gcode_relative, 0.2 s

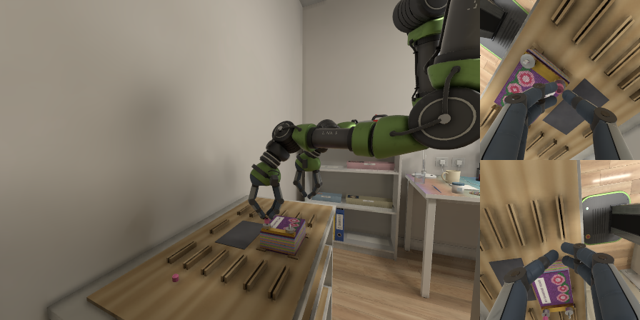R 409 -87 132, 0 0 -100, -100 5 0, 4, tips 0 -11 145, 12 10 147, -12 10 146. L 485 134 122, 0 0 -100, 82 57 0, 7, tips 0 12 146, 12 -12 147, -12 -11 147. Base. Camera 242 731 357, 48 -87 -11, -88 -48 -3

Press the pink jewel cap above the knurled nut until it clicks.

T1 G91 G1 X0.0 Y0.0 Z0.0 A0.0 B0.0 C0.0 S4.0
T2 G91 G1 X-2.3 Y-1.6 Z2.2 A0.0 B0.0 C0.0 S0.0
T2 M100 (thumb) 0.0 -4.7 -0.4
T2 M100 (index) 0.0 4.4 -0.4
T2 M100 (middle) 0.0 3.9 0.1
